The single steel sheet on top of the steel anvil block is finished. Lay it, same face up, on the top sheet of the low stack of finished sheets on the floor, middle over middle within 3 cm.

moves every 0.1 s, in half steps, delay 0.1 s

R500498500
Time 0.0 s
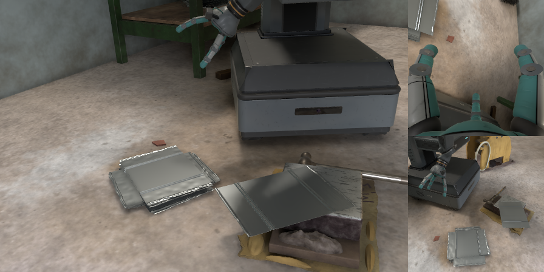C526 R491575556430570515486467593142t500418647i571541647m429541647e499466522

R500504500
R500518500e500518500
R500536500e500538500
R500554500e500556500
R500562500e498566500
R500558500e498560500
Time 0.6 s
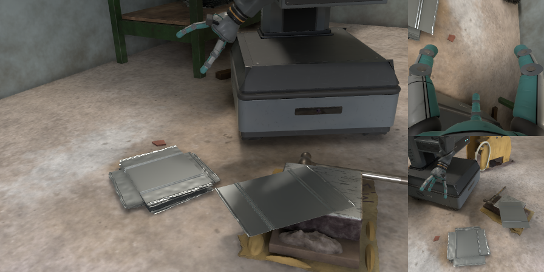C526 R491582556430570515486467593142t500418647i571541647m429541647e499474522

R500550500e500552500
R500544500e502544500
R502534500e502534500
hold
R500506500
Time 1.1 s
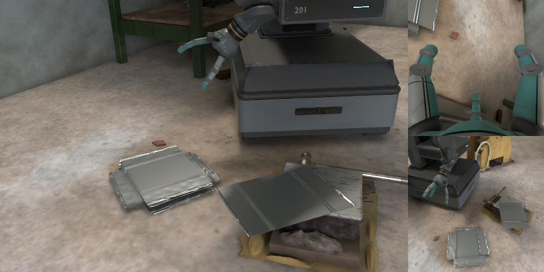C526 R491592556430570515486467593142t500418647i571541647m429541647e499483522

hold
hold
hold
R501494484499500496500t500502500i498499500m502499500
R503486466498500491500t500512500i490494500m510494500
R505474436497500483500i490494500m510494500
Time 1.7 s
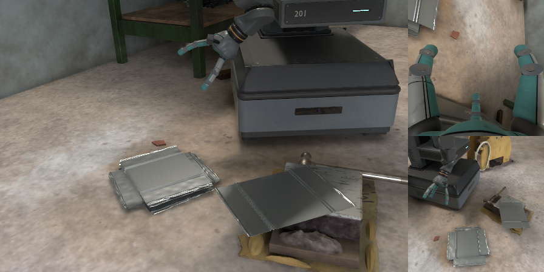C526 R491592555431571514486467593142t500420647i569540647m431540647e501480520

R506468407496498477500t500510499i491495499m509495499
R509462385494498468500t500507499i491495499m509495499
R511462374493496462500t500506500i490495500m510495500
R514464370490496457500t500506500i489494500m511494500
R513470372489494455500t500506500i489494500m511494500
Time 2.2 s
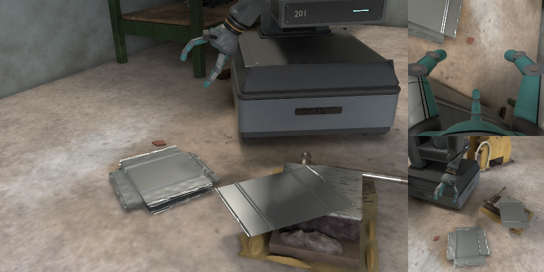C526 R493586534446583511479473594109t500435646i553531647m447531647e517454515

R512474378485492454500t500507500i490494500m510494500
R510480388483492454500t500508500i490494500m510494500
R510486398480490455500t500508500i490494500m510494500
R509492406476490456500t500509500i490494500m510494500
R509498414474490458500t500509500i491495500m509495500
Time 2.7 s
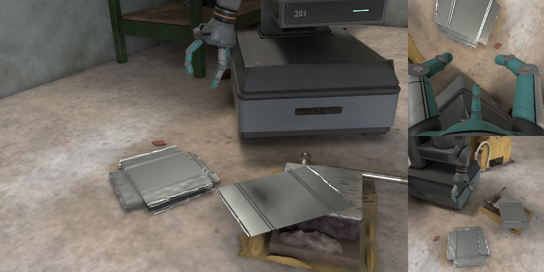C526 R497582509475597500467492594078t500447646i538522647m462522647e522444520

R508502422471492460500t500511500i496497500m504497500
R507506426471492464500t500512500i496498500m504498500
R506510430466492467500t500508500i499500500m501500500
R507516434464492468500t500504499i490495498m510495498
R506522440461492470500t500504500i499499500m501499500
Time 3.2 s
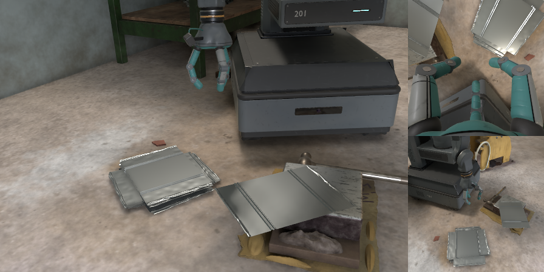C526 R500583492503598479463521590057t500462646i531518647m469518647e516448522

R507528446461494472500t500506499i493495498m507495498
R506532450460494474500t500503501i504502501m496502501
R507536453458496475500m497502501
R509542457458498477500
R512548462458500477500
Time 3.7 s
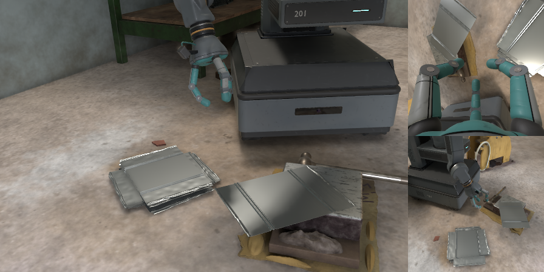C526 R503589479523585453465552578051t500466647i529517647m471517647e506462523

R513552468457500479500
R514558472455500481500
R513562476455502481500
R512566480455502481500
R514566482455500481500
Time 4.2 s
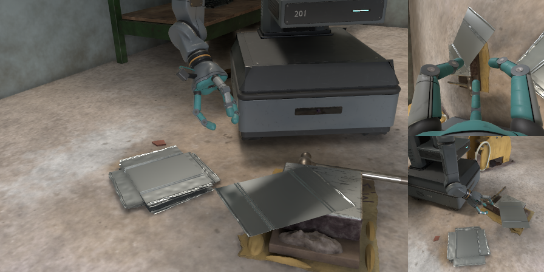C526 R506600472535562430475578557053t500466647i530517647m470517647e497487525

R513566486456500483500
R512564490460498484500
R509552494468498487500
R507538497477498491500
R504520499487500495500
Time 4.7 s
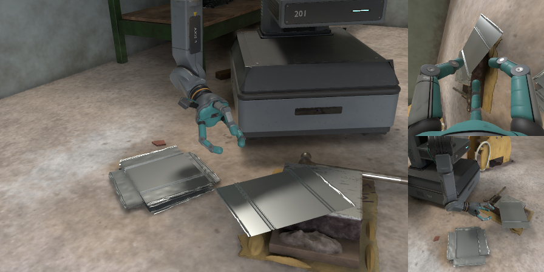C526 R509612469542535416485594532053t500466647i530518647m470517647e495514529

hold
hold
hold
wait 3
R500496500
hold
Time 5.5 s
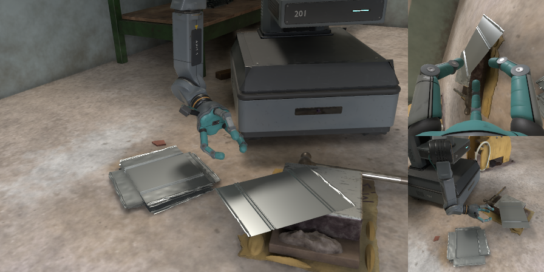C526 R509614468542531415486595528053t500466647i530518647m470517647e495517529

hold
hold
R503514495496500499500t500506500i495497500m505497500
R507532485492498498500
R514554472487498495500t500506500m505497500
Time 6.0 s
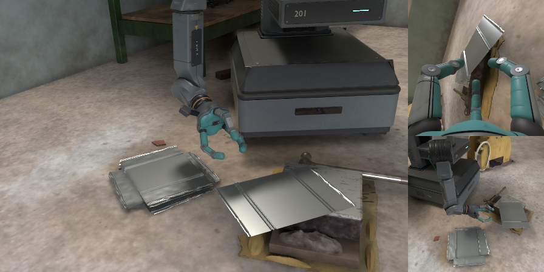C526 R509616468543530415487596526045t500470647i527516647m473516647e496520529

R518564459483500493500t500502499m502499499
R524564450483500493500t500506498i494496498m506496498
R527552444485502493500t500501500i499500500m501500500
R531534439t500503499i496498498m504498499
R531516437t500498501i501500501m499501501
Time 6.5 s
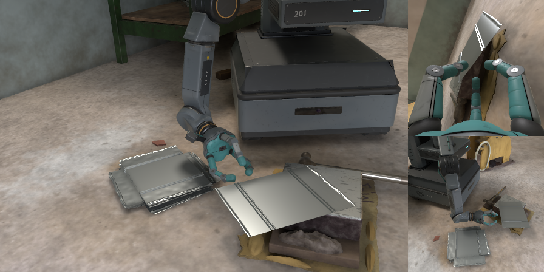C526 R514627457545518412492598516036t500475646i523513646m478513646e506541526

R531502439
R527494444
R523492458
R514492472
R507496485
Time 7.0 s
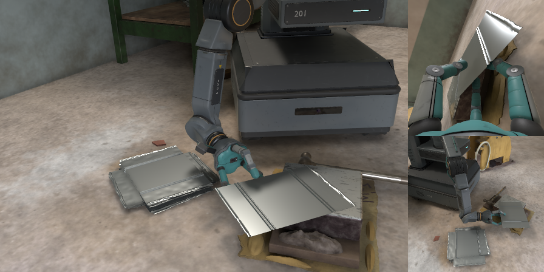C526 R520627446544518412492598516037t500473647i524513647m477513647e512542519

hold
hold
hold
Rt500505500i495498500m504497500
hold
Rt500505500i495497500m504497500
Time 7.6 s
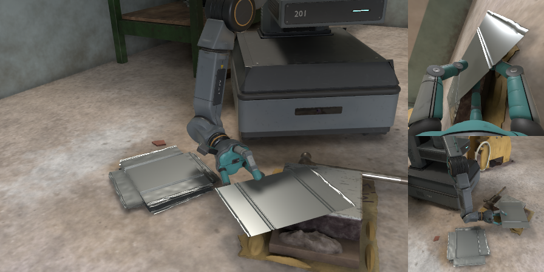C526 R520627446544518412492598516031t500477647i521512647m480512647e513542519

Rt500505500i495497500m505497500
Rt500505500i495497500
Rt500505500i495497500m505497500
Rt500505500i495497500m505497500
Rt500505500i495497500m505497500
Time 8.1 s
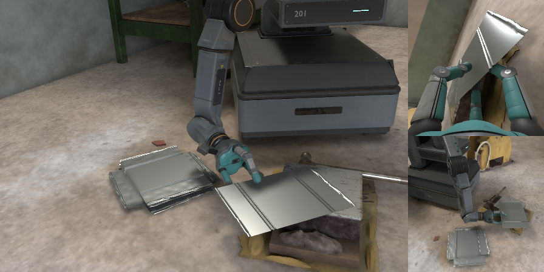C526 R520627446544518412492598516016t500484647i514508647m486508647e513542519

Rt500505500i495497500m505497500
Rt500505500i494497499m506497499
Rt500505500i494496499m501499499
Rt500505500i494496499m500500499
Ri494496499
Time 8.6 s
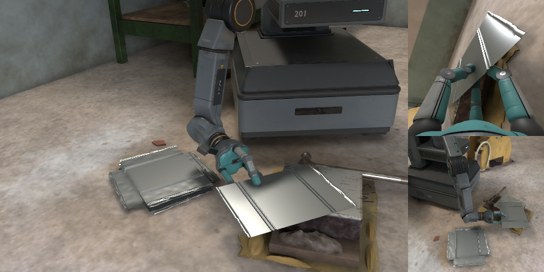C526 R520627446544518412492598516005t500491647i508506648m489506647e513542519

Rt500508496i490493493m512493494
Rt500515490i480487484m521487486
Rt500521485i474483476m527484479
R500496500i475484478m523485481
R500488500m523485482
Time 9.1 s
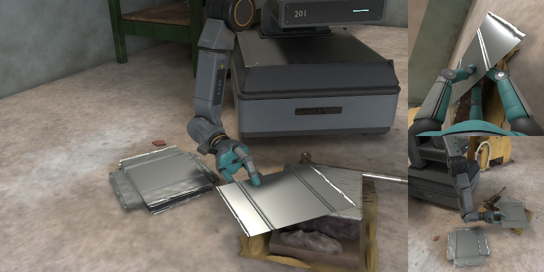C526 R520627446544518412492598516000t500494645i505505646m494505645e513542519

R500478500t500520487i476484479
R500458498498500500500
R503440496
R503428495
R504424493
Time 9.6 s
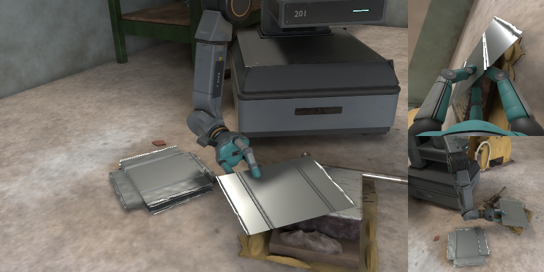C526 R520618445544517412492599515000t500493646i505505646m494505645e510532516

R503432495m524485481
R502444498
R500466500
R500482500
hold
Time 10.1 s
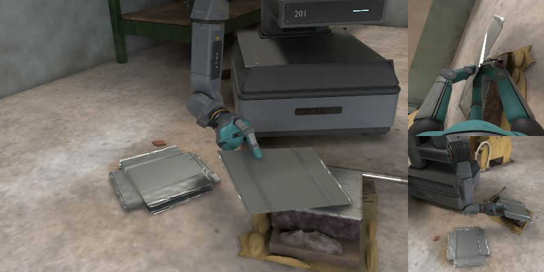C526 R521608444544517412492598515000t500493646i505504646m495506645e508521513

hold
Ri475485479
hold
R500496500501500496500
R498492500502500492500
R498488500505502487500
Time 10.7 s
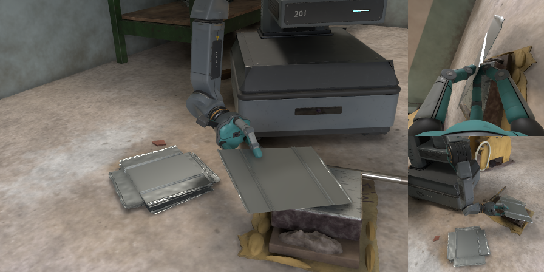C526 R521608444544517412493599516000t500493646i505504646m495506645e508521513

R496482501508504479500
R496482501511504478500
R496482501510504480500
R498488500507502485500
R500492500
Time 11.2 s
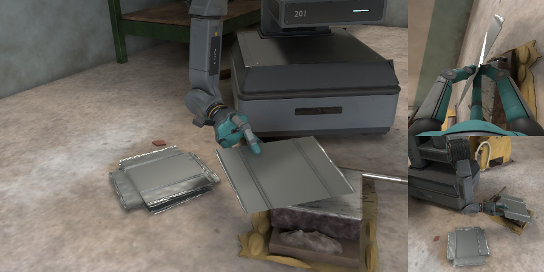C526 R520605445544517412506597522000t500493646i505504646m495506645e507518513

hold
hold
hold
R490498510498502500500
R479498524498506500500
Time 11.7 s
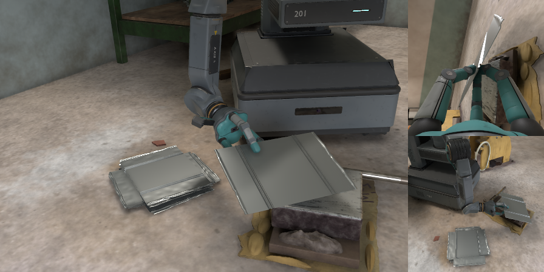C526 R520605445544517412508597523000t500493646i505504646m495506645e507518513

R456500548500512500500
R440500567500518500500
R424504583500522498500
R417508589498522498500
R414514593500524498500
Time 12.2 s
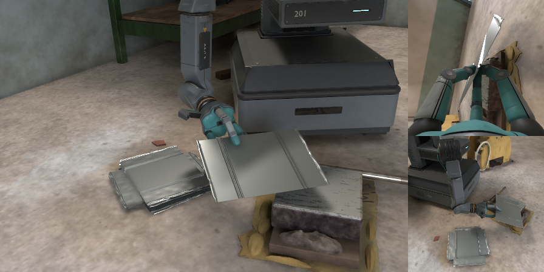C526 R506606458533517407512597522000t500493646i505504646m495506645e498518525

R414518593500524498500
R416520593500524498500
R416524593498524498500
R416526593498524500500
R416528591500524500500
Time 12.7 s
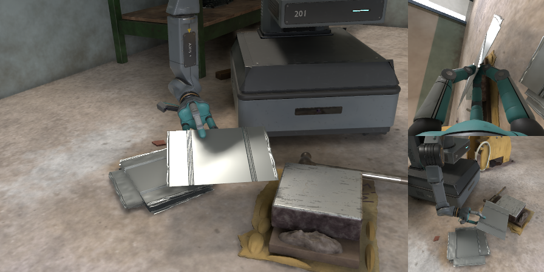C526 R487610478516516403516597519000t500493646i505504646m495506645e489522544

R419532590500522498500
R417534589500522498500
R419540588500522498500
R420544586500524498500
R425550581500522498500
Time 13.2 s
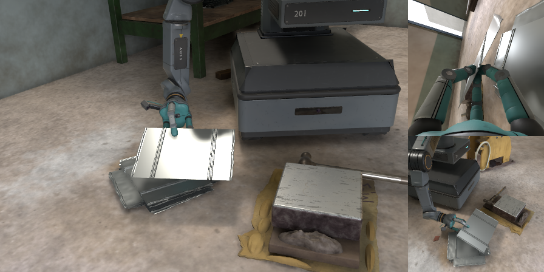C526 R469619497500517401520596517000t500493646i506504646m495506645e487531562

R432554574500520498500
R448552557500516500500
R463544540500512500500
R479534522
R489522512
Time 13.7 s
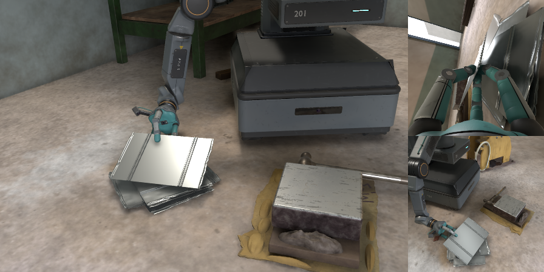C526 R458629509490517402523596514000t500493646i506504646m495506645e492545572

R495512505
hold
hold
hold
Rt500504496i492495494m504494497
Rt500493499i505502501m494500502
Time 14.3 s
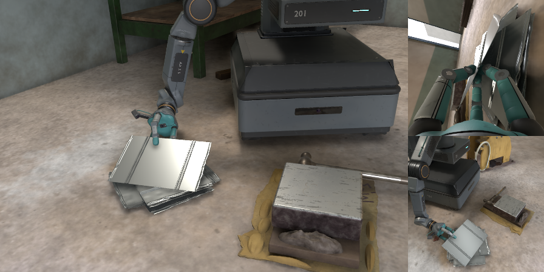C526 R457631509489517402523596515000t500493646i506504646m495506645e493547572

Rt500488502
Rt500486503
Rt500484503m494501502
Rt500485502m494499502
Rt500485501m495498501
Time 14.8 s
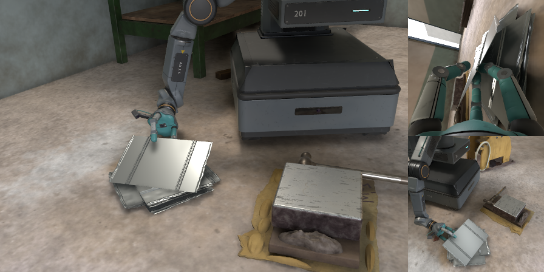C526 R457631509489517402523596514018t500474649i510506647m489507647e493547573

Rt500484501m498496500
Rt500484500m502496498
Rt500485499m506496497
Rt500485498m509496496
Rt500486497m510498496
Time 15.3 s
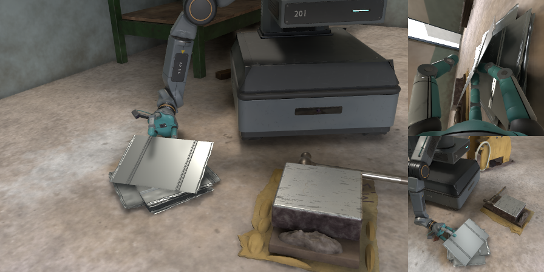C526 R457631509489517402523596514033t500450649i510506647m489505646e493547572

Rt500490498m508499497
Rm503501499
Rm496502502
Rm489502504
R500500500510500502500m484502506
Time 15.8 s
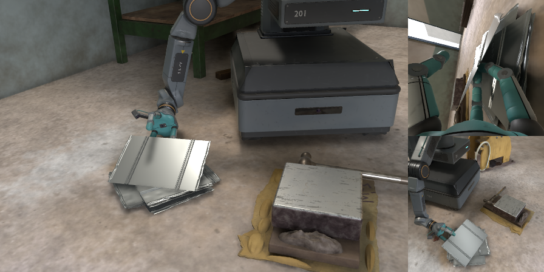C526 R457631509489517402523596514039t500438647i511506647m495506645e493547573

R500502500522500504500m483500505
R502504502533498507500m488498503
R503508505542498506500m498495499
R503510505548496506500m504495497
R501510506550494506500
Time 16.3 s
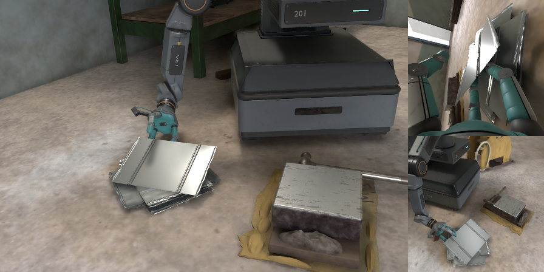C526 R458633510489535407519593533049t500438647i511506647m478507650e487534569

R501508506550494506500
R503508507550492506500
R503506507550492504500
R503504507550490504500
R504500511549492502500i499500499m500498499
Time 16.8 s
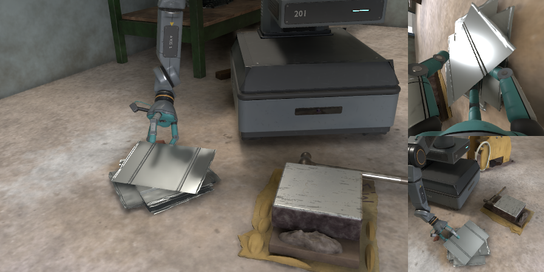C526 R458636512491565425513575564046t500438647i511506647m482504648e483517561

R504498513549492502500i499499499
R507496518545494499500i498498499
R508496522541496498500
R507496524531500496500i499498500
R509496526523500498500i500498500
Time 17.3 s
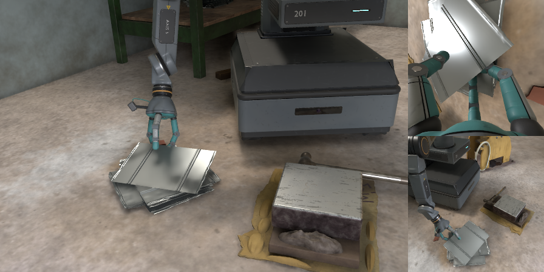C526 R459637516494586450510551586044t500438647i509506646m482502647e484506552

R506496522513500498500i501498500
Ri501499500
R501498504t500499500i501501500
Ri500502500
hold
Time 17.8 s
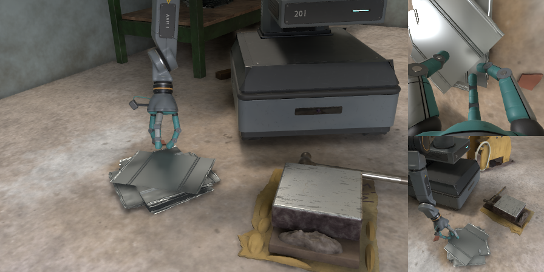C526 R460637519495590456510544589045t500437647i510506646m482502647e484504552

Rt500499500
R500496502t500519500i520512501m484517500
R501488504t500511500i533519501m475523500
R502474511498500502500i531518500m476521500
R503454517494500501500m484511499
R502434521487500502500
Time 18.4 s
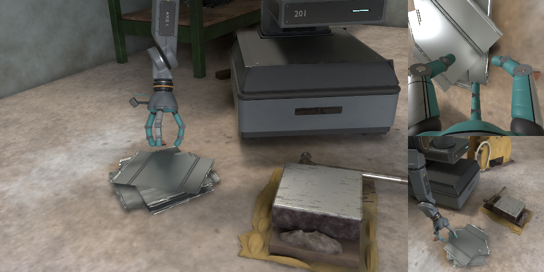C526 R460633521495589455510545589082t500449647i541524647m458524647e483501554

R502420521484500501500i504502499
R502414521481500502500
R503414517479498502500
R502420513479498502500
R501438506484500501500
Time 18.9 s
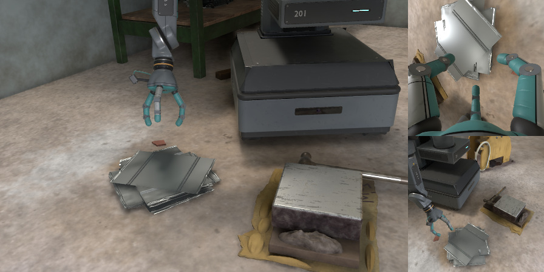C526 R461616524493582444509557582087t500448647i545526647m455525647e482487562

R502458502487500502500
hold
R500490500
R500496500
hold
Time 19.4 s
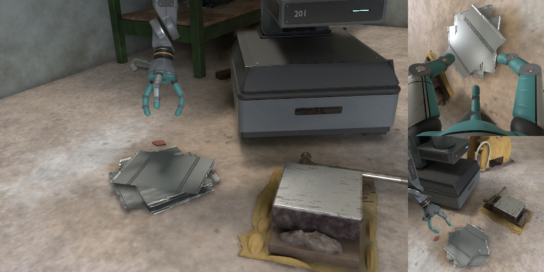C526 R461610525493579439508561579087t500448647i545526647m455525647e482484565

hold
hold
hold
hold
hold
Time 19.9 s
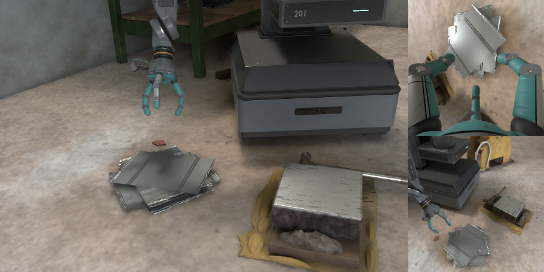C526 R461610525493579439509561579087t500448647i545526647m455525647e482484565

hold
hold
hold
hold
hold
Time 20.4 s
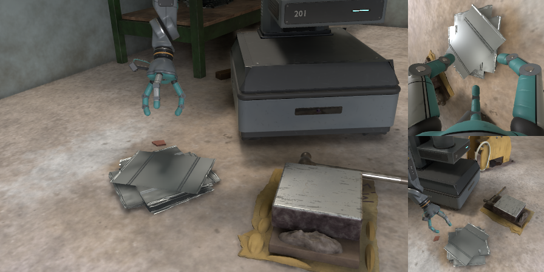C526 R461610525493579439509561579087t500448647i545526647m455525647e482484565

done
